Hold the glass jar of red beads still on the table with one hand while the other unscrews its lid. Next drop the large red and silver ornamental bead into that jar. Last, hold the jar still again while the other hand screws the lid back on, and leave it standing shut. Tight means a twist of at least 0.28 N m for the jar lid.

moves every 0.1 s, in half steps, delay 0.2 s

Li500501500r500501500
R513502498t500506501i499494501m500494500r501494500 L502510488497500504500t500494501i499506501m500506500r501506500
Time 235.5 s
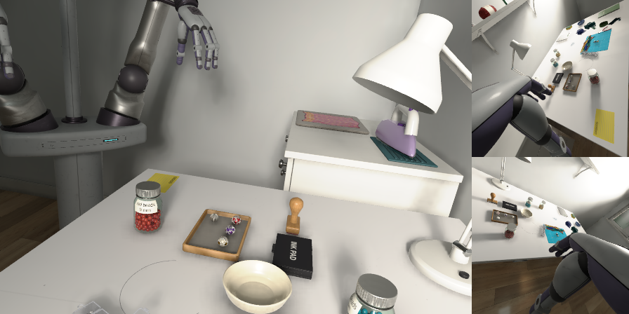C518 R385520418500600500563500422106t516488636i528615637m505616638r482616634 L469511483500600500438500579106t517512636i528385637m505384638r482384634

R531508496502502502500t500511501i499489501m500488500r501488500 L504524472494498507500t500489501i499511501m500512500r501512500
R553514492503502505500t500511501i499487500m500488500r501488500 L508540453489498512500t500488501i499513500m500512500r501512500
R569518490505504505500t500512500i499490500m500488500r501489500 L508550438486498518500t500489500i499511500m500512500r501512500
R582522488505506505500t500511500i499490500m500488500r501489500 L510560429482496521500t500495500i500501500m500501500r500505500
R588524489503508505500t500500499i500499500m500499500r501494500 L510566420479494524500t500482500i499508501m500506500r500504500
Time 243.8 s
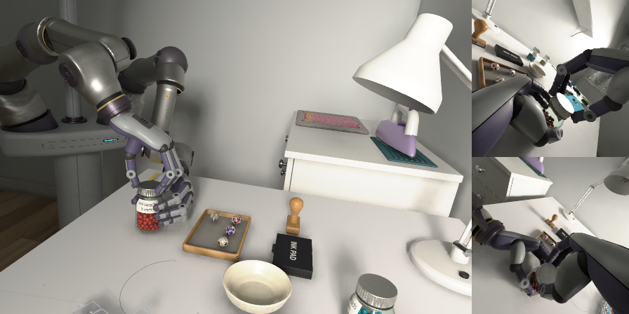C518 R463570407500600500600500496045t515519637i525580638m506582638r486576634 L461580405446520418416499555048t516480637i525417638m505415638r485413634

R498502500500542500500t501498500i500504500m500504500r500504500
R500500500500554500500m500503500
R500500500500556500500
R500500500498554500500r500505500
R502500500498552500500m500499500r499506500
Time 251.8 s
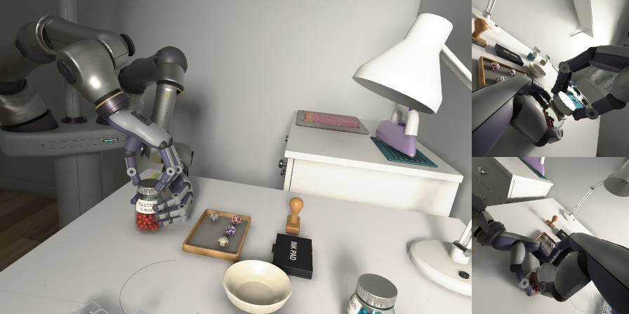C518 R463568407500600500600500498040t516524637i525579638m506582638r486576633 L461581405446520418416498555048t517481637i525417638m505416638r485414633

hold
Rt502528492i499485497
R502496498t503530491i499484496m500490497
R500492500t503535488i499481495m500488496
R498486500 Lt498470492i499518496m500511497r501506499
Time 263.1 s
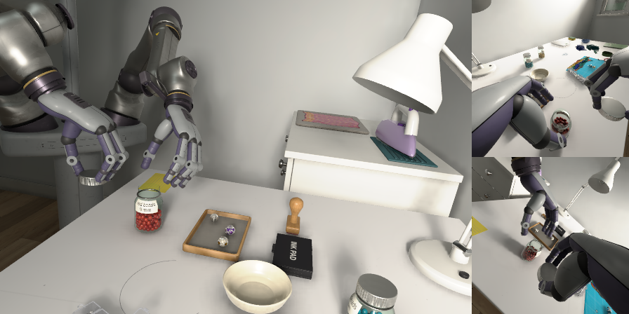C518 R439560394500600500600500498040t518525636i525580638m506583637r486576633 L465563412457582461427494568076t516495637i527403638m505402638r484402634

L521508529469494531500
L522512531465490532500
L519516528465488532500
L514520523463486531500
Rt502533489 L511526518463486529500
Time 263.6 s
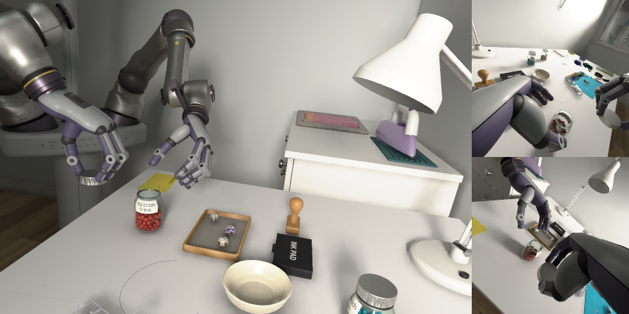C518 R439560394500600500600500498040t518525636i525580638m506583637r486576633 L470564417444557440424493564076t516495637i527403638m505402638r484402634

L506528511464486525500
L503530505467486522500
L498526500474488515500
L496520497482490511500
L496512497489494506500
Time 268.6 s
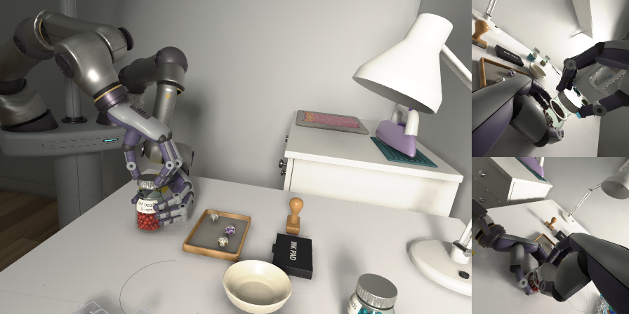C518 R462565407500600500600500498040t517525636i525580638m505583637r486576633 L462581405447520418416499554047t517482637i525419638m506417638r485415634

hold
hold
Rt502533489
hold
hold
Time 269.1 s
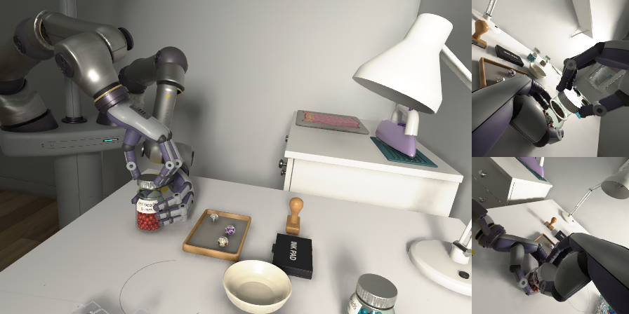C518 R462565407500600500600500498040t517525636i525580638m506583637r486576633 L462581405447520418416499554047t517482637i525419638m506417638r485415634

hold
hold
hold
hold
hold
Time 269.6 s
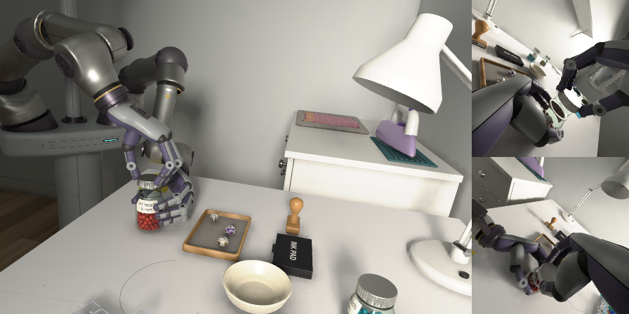C518 R462565407500600500600500498040t516525636i525580638m506583637r486576633 L462581405447520418416499554047t517482637i525419638m505417638r485415634

Lt499464490i499521495r501507498
hold
R500504500
R500510500
R498514500
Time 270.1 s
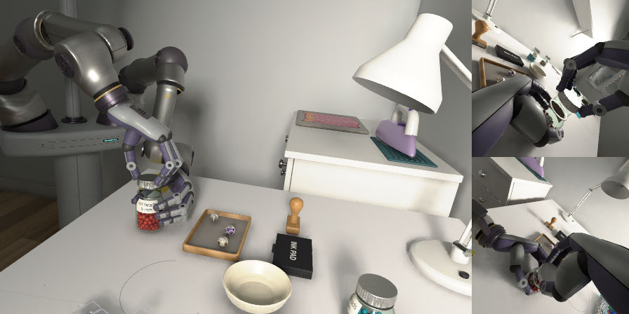C518 R462566407500600500600500498040t516525636i525580638m506583637r486576633 L462581405447520418416499554047t517482637i525419638m506417638r485415634

R500514500
R500516500
R500518500
R498520502502498502500
R500522502t505533490i499480495
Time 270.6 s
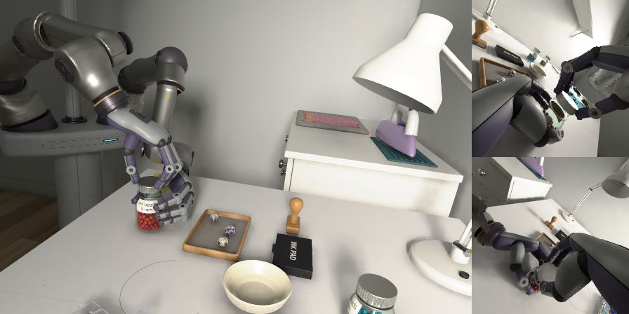C518 R462567407501600500600499498040t515525636i525579638m506583637r486576633 L462581405447519418416499554047t517482637i525419638m505417638r485415634

R500522502501508504500
R499522504501522504500
R498514500500538502500
R498514498500552502500
R499508496498556502500 L502502502
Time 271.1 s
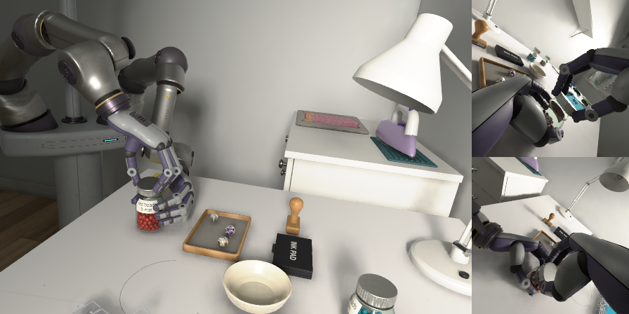C518 R462570407500600501598501478039t518526637i525579638m505582637r486576633 L461580404446519418416499554047t517482637i525418638m506417638r485415634

R498506498498552502500
R500506498498552502500
R500506498500550500500
R500504498500552500500t500533489i499480495 Lt498464490r501506499
R501504496498560500500
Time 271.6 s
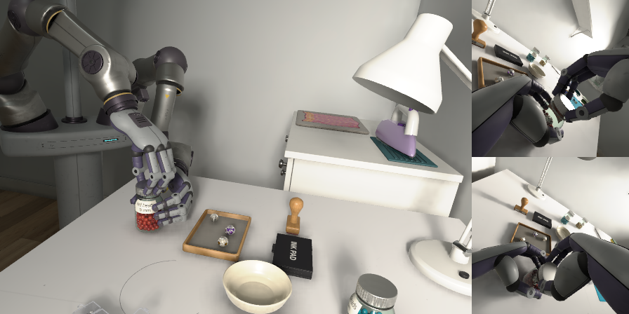C518 R463570407500600500580500439039t519526637i525579638m506582637r486576633 L461580404446520418416499554047t517482637i525419638m506417638r485415634

R500504498498564500500
R498504498500568500500
R499504496500568502500t501531490i499482495
R499504496500568502500t501527492i499484496m500488497
R499504496498566502500t500523494i500486497m500489498
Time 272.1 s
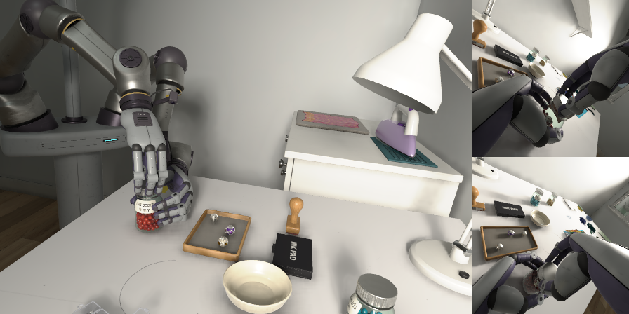C518 R463570407500600501533501406039t517526637i525579638m505583637r486576633 L461580404446520418416499555047t516482637i525419638m506417638r485415634

R496504497498558502500t499519496i500489498m499491498
R496504499500546502500t499519495i500489497
R496504499500528502500i500489497
Rt500521494i500488497
Rt501526493i500486497m500489497 L504504503502500502500
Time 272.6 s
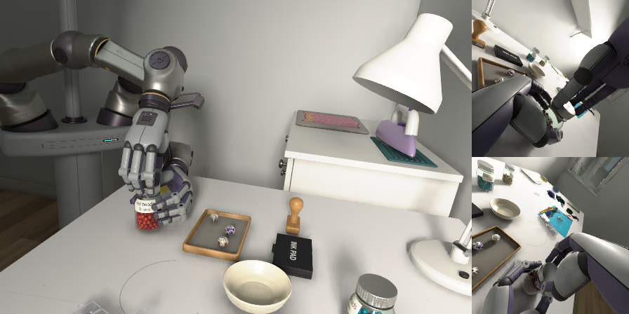C518 R463570407500600500488500401040t517525637i525579637m506583637r486576633 L461580405446520418416500555047t515482637i525420638m505417638r485414634

Rt501529491i499484496m500488496
Rt502531491i499483496 Lt501463490m500513496
Ri499483496
Ri499483496
hold
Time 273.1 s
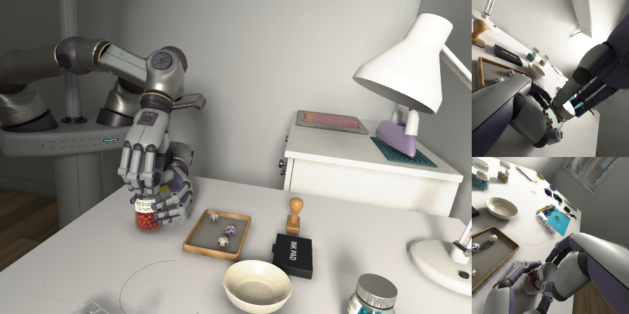C518 R463570407500600500488500401039t517525637i525579638m505583637r486576633 L461580405446520418416499555047t515482637i525420638m505417638r485414634

Rt501529491i499484496
Rt501528492i499484496
Lt502463490
Rt501527492i499485496m500489497
hold
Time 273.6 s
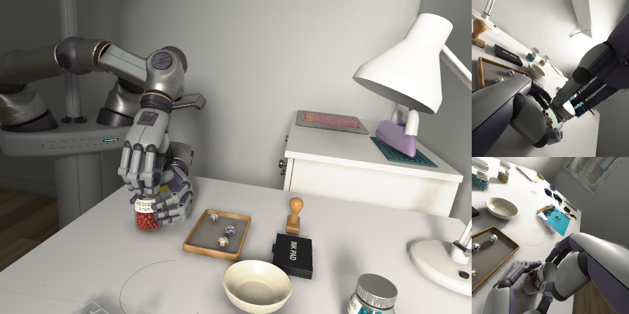C518 R463570407500600500488500401039t517525637i525579638m506583637r486576633 L461580405446520418416499555047t515482637i525420638m505417638r485414634

hold
hold
Lt503463490
hold
hold
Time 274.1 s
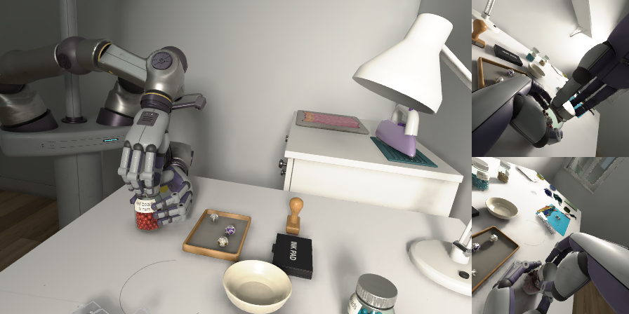C518 R463570407500600500488500401039t517525637i525579638m505583637r486576633 L461580405446520418416499555047t515482637i525420638m505417638r485414634

hold
hold
hold
hold
hold
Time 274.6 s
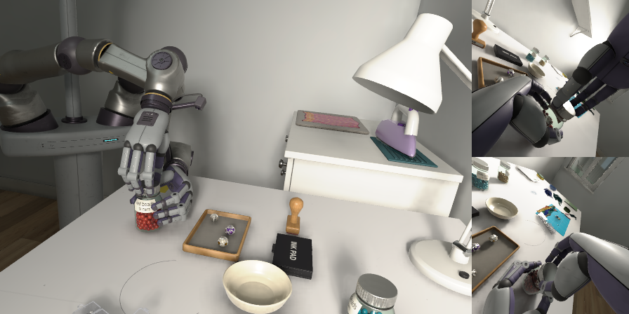C518 R463570407500600500488500401039t517525637i525579638m506583637r486576633 L461580405446520418416499555047t515482637i525420638m505417638r485414634

hold
Lt504463490
hold
R500500500500500500500
hold
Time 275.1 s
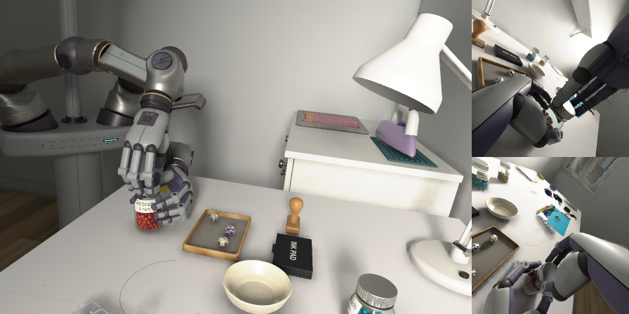C518 R463570407500600500488500401039t517525637i525579638m506583637r486576633 L461580405446520418416499555047t516482637i525420638m506417638r485414634

hold
hold
R496502499t500524493i500487497m499490497
R496504499500500500500t500511498i500494499m500495499
R496504499500498500500t500499500i500501500m500501500
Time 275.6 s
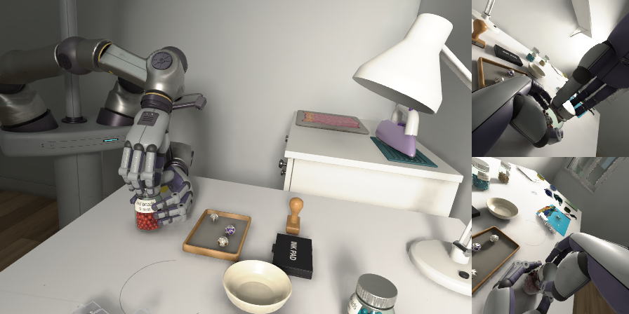C518 R463570407500600500488500401039t517525637i525579638m506583637r486576633 L461580405446520418416499555047t516482637i525420638m505417638r485414634

R496502499500496500500t500499500r500501500
R498500498500488502500t499499500i500501500m500502500r500502500
R501498496500476502500t499499500i500501500m500502500r500503500
R501498496500452500500t499497500i500503500m500504500r500505500
R498498498502432500500m500502500 L502502500
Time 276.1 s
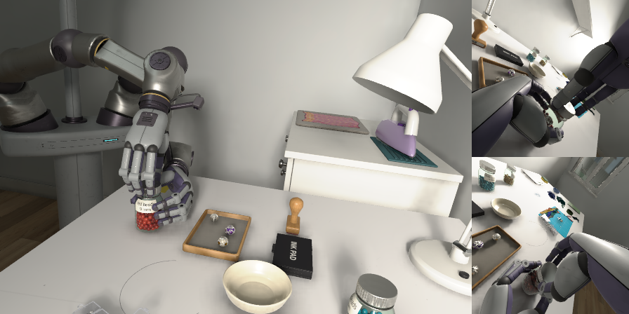C518 R463570407499600500498500400045t518521637i525581638m505585637r486578633 L461580405446520418416499555047t517482637i525419638m506418638r485415634

R496498499502420500500i500501500m500499500r500502500
R498500500502414498500t498500499m500497500
R498500500502414498500
R500498500500428498500
R498498500500440498500t500501500
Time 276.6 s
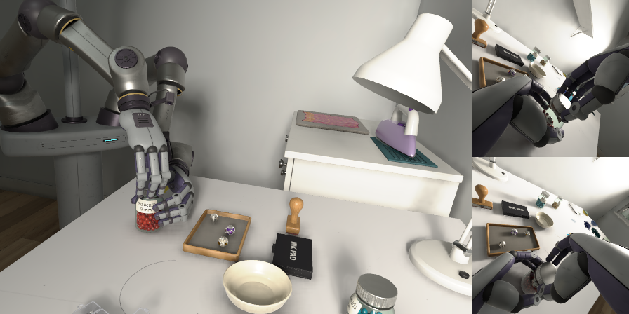C518 R463570407499600500565501424049t516519636i525583638m505585637r485582633 L462581405446519418416498555047t518482637i525419638m506418638r485415634

R498500500502446500500
R498500500502448500500
R502500502502444500500
R502500502502440500500r500502500
R501500504500444498500t500502500i500499500r500498500
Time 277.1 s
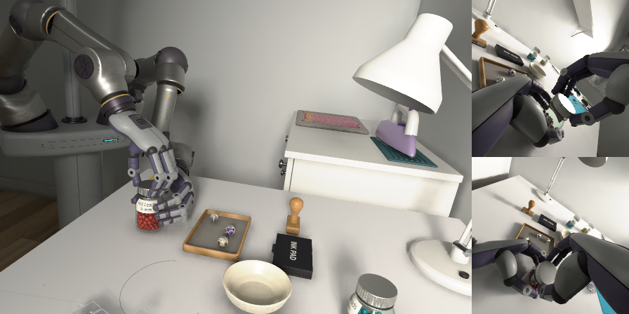C518 R463570406499600500596501472048t516519636i525583638m505584637r485582633 L462581405446519418416498555047t518482637i525419638m506418638r485415634

R500500502500456498500t500507500i500496500m500499500
R500500502502474500500t501516498i499491499m500496500
R498500500502486500500t502528493i499485497m500492498
Rt503535489i499481495m500490497 Lt499463490
R500500500500500500500t502533490
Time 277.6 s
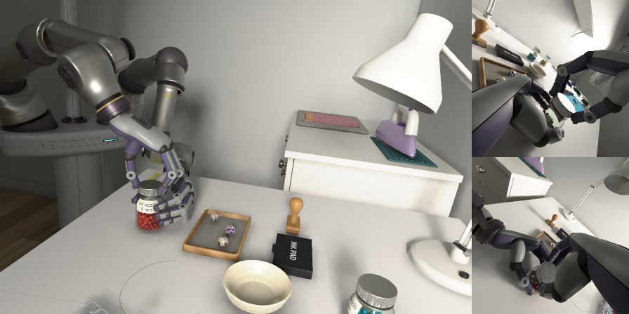C518 R463570407500600500600500500042t517523636i525580638m505582637r486580633 L462581405446519418416498554047t519482637i525419638m505418638r485415634

R500500500500510502500t502534489i498478494m500488497r500497500
R500500500500522502500
R500500500500538502500
R500502498500554502500
R500502498498560502500
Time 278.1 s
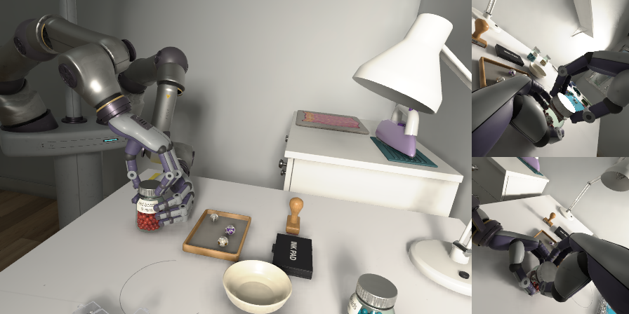C518 R463570407500600501599501485040t517524636i525580638m505582637r486577633 L462581405446519418416498555047t518482637i525419638m506417638r485415634

R500500498498554500500
R500500498498550500500
R500500498498552500500
R502500498498556500500 Lt498464490
R503500496498564500500
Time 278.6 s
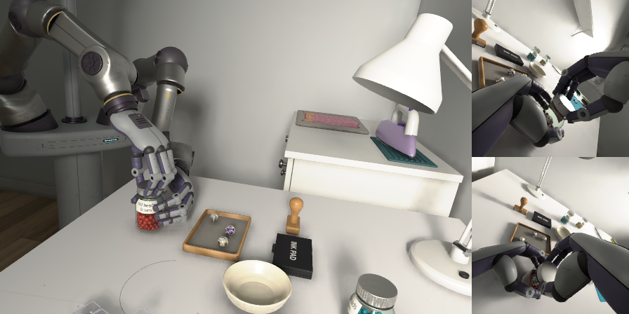C518 R463570407500600500579501439040t516524636i525580638m506582638r486577633 L462581405446520418416498555047t518482637i525419638m505417638r485415634

R503500496498570500500
R501500496498572500500
R501500496500574500500t504532490i498481495m500489497
R501498496500574500500t504530491i499482495m500490497
R500498498498566500500t503524494i499485497m500492498
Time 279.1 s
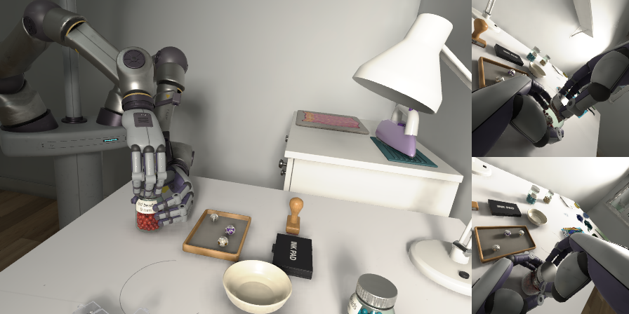C518 R463570406500600501520501402040t516524636i525580638m506582638r486577633 L462580404446520418416498555047t518482637i525419638m505417638r485415634

R500498500498552502500
R498500500500532502500t502512498i499493499m500496499
R498500500t500501500i500500499m500499500
R498500500500502500500t500499500i500501500m500501500r500501500
R500500500500498500500i500502500m500502500r500502500
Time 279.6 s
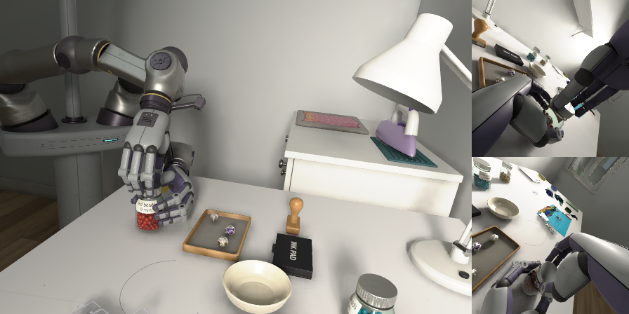C518 R463570406500600500488500401042t516522637i525580638m505582638r486577633 L461580405446520418416498555047t517482637i525419638m506417638r485415634

R500500500500492500500t500499500i500502500m500503500r500503500
R500500500500482500500t500499500i500503500m500503500r500504500
R500498498500464500500t500497500r500504500
R500500498500440500500t500497499i500501500m500500499
R500500500500424500500m500499500
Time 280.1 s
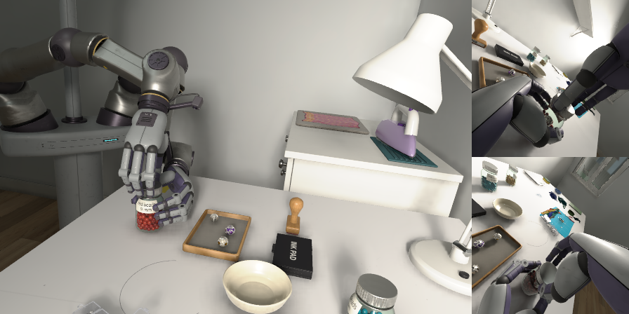C518 R463570406499600500509500400050t517518637i525584638m506586638r485582633 L462581405446520418416498555047t517482637i525419638m506417638r485415634

R500500502502416500500
R500500502502412498500t499501500
R498500500502422498500t500500501r500503500 Lt498464490i499521494m500514496
R498500500502436498500
R500500500500446498500i500501500
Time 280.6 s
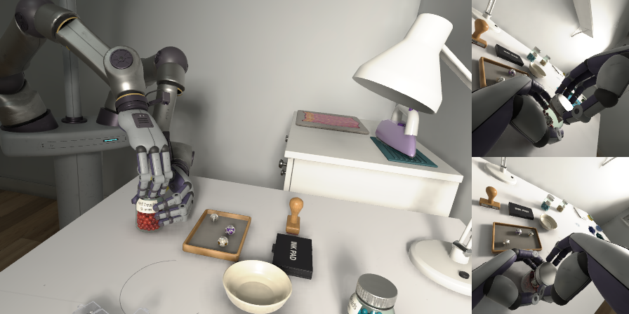C518 R463571407499600500570501428051t516517636i525584638m506585638r485583633 L462581405446519418416498555047t517482637i525419638m506417638r485415634

R500500500500450500500
R500500500502448500500t500501500
R502500502502442500500
R501502504502440500500t500503500i500498500m500498500r500498500
R501500504502448500500t500505500
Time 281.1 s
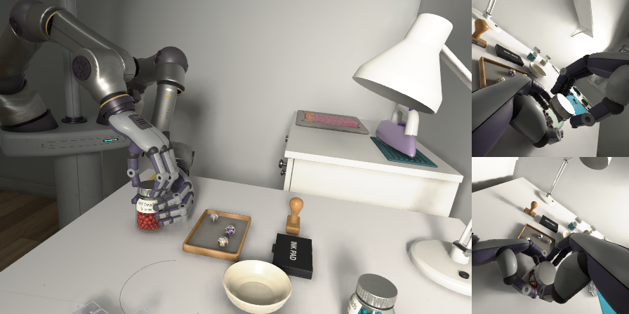C518 R463570406499600500597501476051t516518637i526585638m506585638r485585633 L462580405446519418416498555047t516482637i525419638m506417638r485415634

R500500502500462498500t500502500
R498500502500482500500t500505499i500498500r500495500
R498502500502494500500t499501500i500499500r500500501
Rt499501500r500501500
hold
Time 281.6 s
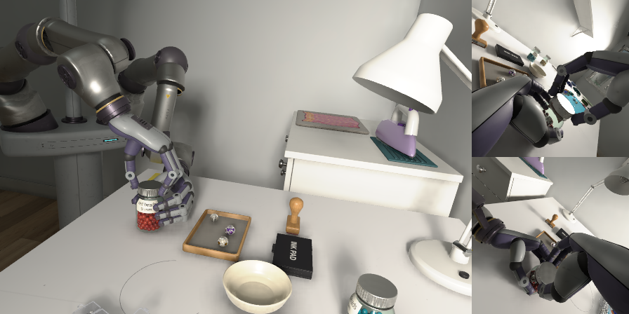C518 R463570407500600500600500498046t517520637i525582638m505583638r486581634 L462580405446519418416498555047t516482636i525419638m505417638r485415634

Rr500501500
hold
R500500500t500502499
hold
hold
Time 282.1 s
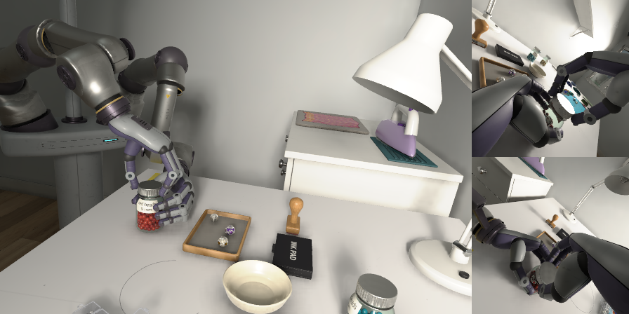C518 R463570407500600501600500498047t516520637i525582638m506583638r485584634 L462580405446519418416498555047t516482636i525419638m505417638r485415634

hold
hold
hold
Rt500502500
hold
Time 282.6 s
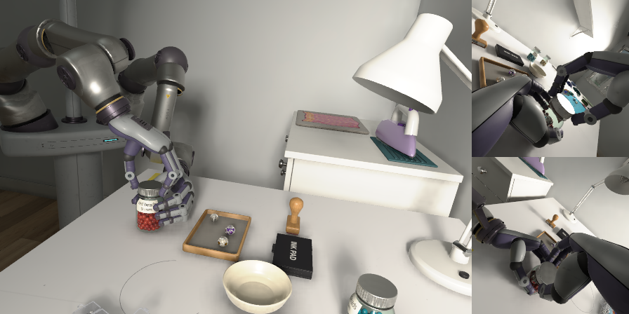C518 R463570407500600501600500498046t517520636i525582638m506583638r485584634 L462580405446519418416498555047t516482636i525419638m506417638r485415634

hold
hold
hold
Rt500502501
hold
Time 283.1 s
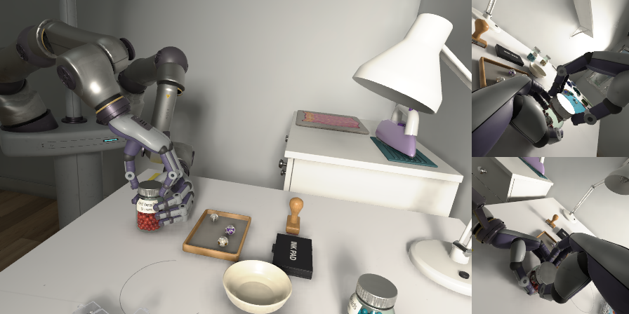C518 R463570407500600501600500498046t517520637i525582638m506583638r485584634 L462580405446519418416498555047t516482636i525419638m506417638r485415634

hold
hold
Rt500503499
hold
hold
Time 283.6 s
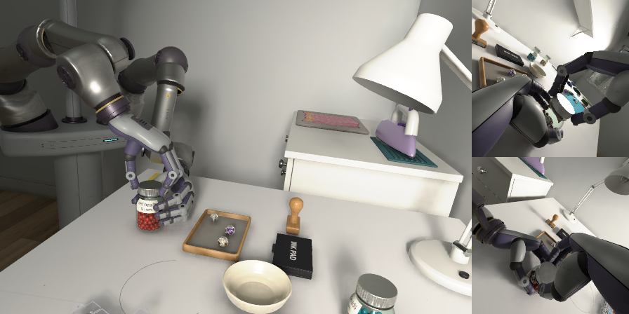C518 R463570407500600501600500498046t517520637i525582638m506583638r485584634 L462580405446519418416498555047t516482636i525419638m506417638r485415634

hold
hold
Rt499502500
hold
hold
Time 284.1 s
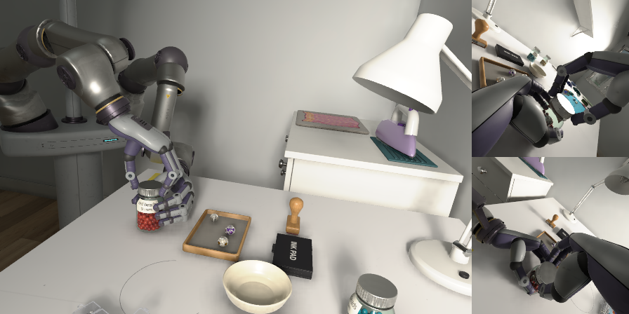C518 R463570407500600501600500498046t516520637i525582638m506583638r485584634 L462580405446519418416498555047t516482636i525419638m505417638r485415634

hold
hold
hold
Rt500502499
hold
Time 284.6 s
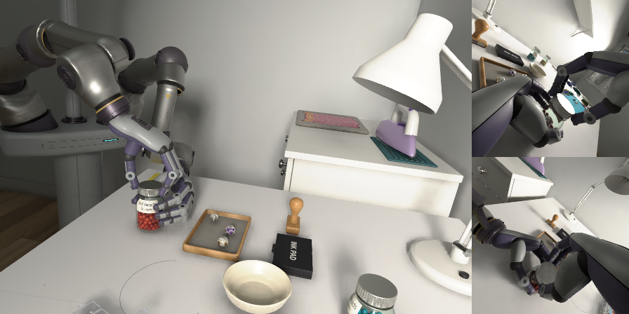C518 R463570407500600501600500498046t516520637i525582638m506583638r485584634 L462580405446519418416498555047t516482636i525419638m506417638r485415634

hold
Lt500464491i499520495r500506499
hold
hold
hold
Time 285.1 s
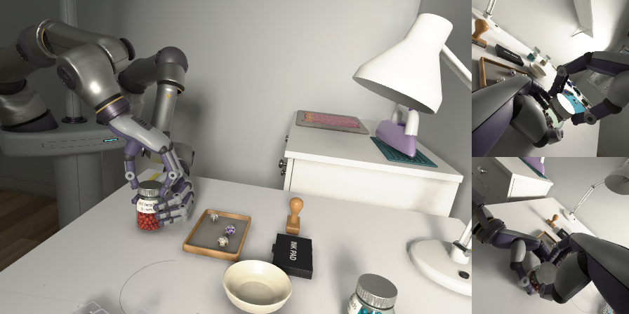C518 R463570407500600501600500498046t516520636i525582638m506583638r485584634 L462580405446519418416498555047t516482637i525419638m506417638r485415634

Rt500503500
hold
hold
Rt501502500
hold
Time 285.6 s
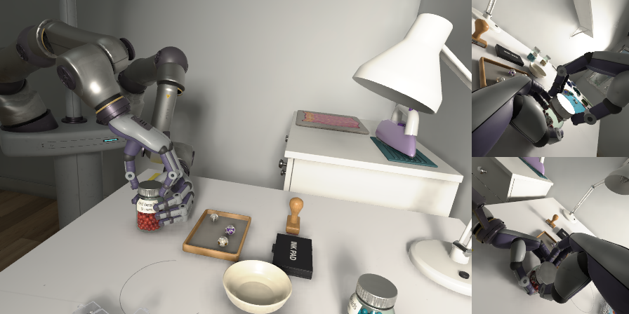C518 R463570407500600501600500498046t516520637i525582638m505583638r485584634 L462580405446519418416498555047t516482637i525419638m505417638r485415634

hold
hold
hold
hold
hold
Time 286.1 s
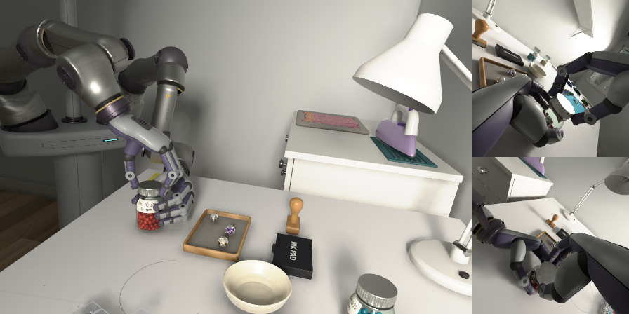C518 R463570407500600501600500498046t517520637i525582638m505583638r485584634 L462580405446519418416498555047t516482637i525419638m506417638r485415634

hold
hold
Rt500503501
hold
hold
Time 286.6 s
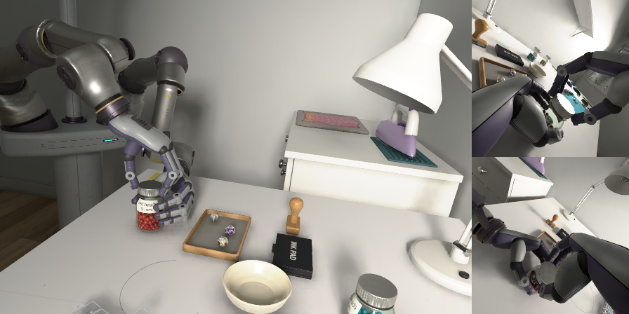C518 R463570407500600501600500498046t517520637i525582638m506583638r485584634 L462580405446519418416498555047t516482637i525419638m506417638r485415634

hold
Rt500502499
hold
hold
hold
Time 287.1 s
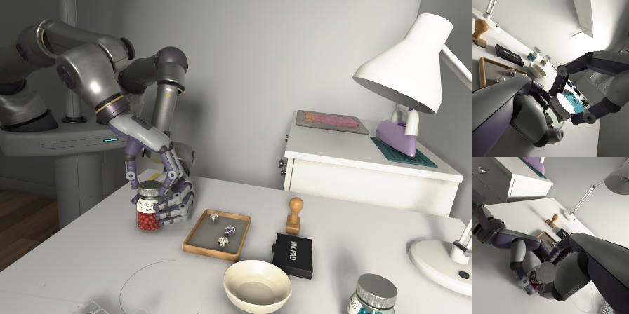C518 R463570407500600501600500498046t517520637i525582638m506583638r485584634 L462581405446519418416498555047t516482637i525419638m505417638r485415634

hold
hold
hold
hold
hold
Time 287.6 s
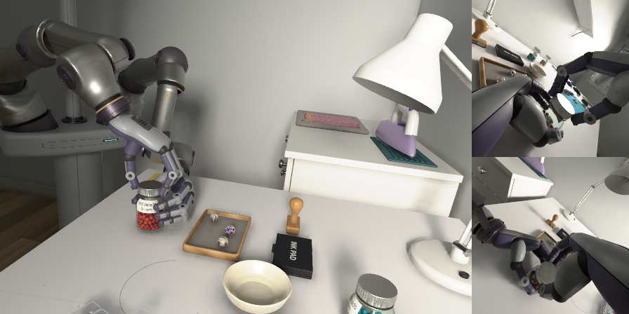C518 R463570407500600501600500498046t517520637i525582638m505583638r485584634 L462580405446519418416498555047t516482637i525419638m505417638r485415634

Rt500502499
hold
R498500502
R497500504t500501500m500499500r500499500
R497500504t500500501m500495500r500495500
